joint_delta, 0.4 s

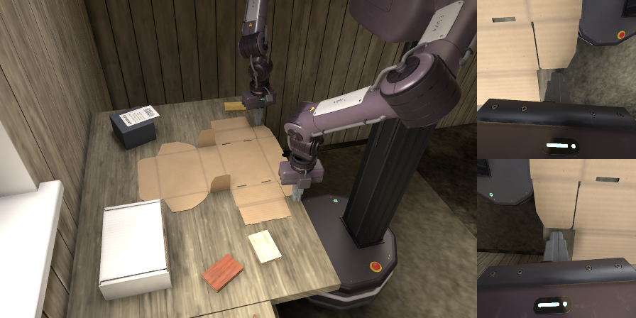R joints 65 40 -118 96 -47 -23 44, 351 -186 815, 0 0 -100, 99 14 0, 0. L joints 66 41 -118 97 -47 -23 44, 348 192 815, 0 0 -100, -99 13 0, 0. Torso joints 888. Base. Camera 686 805 1565, -19 -72 -67, -97 25 1

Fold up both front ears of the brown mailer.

R492482506489497496509500 L491480506488496496509501 B500500500
